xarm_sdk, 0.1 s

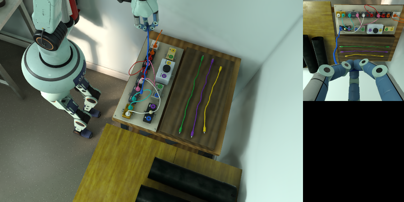R 438 2 1398, 14 1 -99, 49 87 8, 0, tips 0 -5 147, 5 3 147, -6 5 148. Base. Camera 606 -656 2196, -7 43 -90, 95 31 8
arm.set_servo_cartesian([438.0, 2.0, 1398.3, 175.5, 6.9, 149.7])
arm.set_gripper_position(0)
arm.move_thumb(0.0, -5.2, 146.5)
arm.move_index(5.0, 3.2, 146.7)
arm.move_middle(-5.7, 5.0, 148.0)
base.move(0.0, 0.0, 0.0)

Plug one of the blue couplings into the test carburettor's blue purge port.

arm.set_servo_cartesian([437.8, 1.8, 1398.4, 175.5, 6.8, 149.7])
arm.set_gripper_position(178)
arm.move_thumb(0.0, 17.3, 131.8)
arm.move_index(-22.0, -12.8, 123.8)
arm.move_middle(22.9, -13.5, 123.1)
base.move(3.4, 2.6, 0.0)
